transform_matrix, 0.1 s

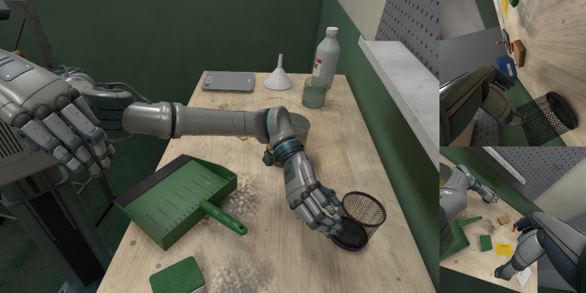R 493 142 1243, 0 0 -100, 79 61 0, 93, tips 15 -10 122, 21 103 119, 4 105 123, -13 105 119, -28 101 98. L 678 503 1002, 79 40 -47, -45 89 0, 61, tips 15 -9 122, 21 -85 123, 4 -86 123, -13 -86 119, -27 -87 105. Camera 834 139 1461, -64 44 -63, 59 80 -4
right matrix: -0.609 0.793 0.000 0.493 0.793 0.609 0.000 0.142 0.000 0.000 -1.000 1.243; gripper: 0.093; thumb: 0.015 -0.010 0.122; index: 0.021 0.103 0.119; middle: 0.004 0.105 0.123; ring: -0.013 0.105 0.119; little: -0.028 0.101 0.098
left matrix: -0.421 -0.450 0.787 0.678 -0.210 0.893 0.398 0.503 -0.882 0.003 -0.471 1.002; gripper: 0.061; thumb: 0.015 -0.009 0.122; index: 0.021 -0.085 0.123; middle: 0.004 -0.086 0.123; ring: -0.013 -0.086 0.119; little: -0.027 -0.087 0.105

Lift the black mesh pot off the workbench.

left matrix: -0.421 -0.450 0.787 0.677 -0.209 0.893 0.398 0.503 -0.882 0.003 -0.471 1.000; gripper: 0.062; thumb: 0.014 -0.009 0.122; index: 0.021 -0.086 0.123
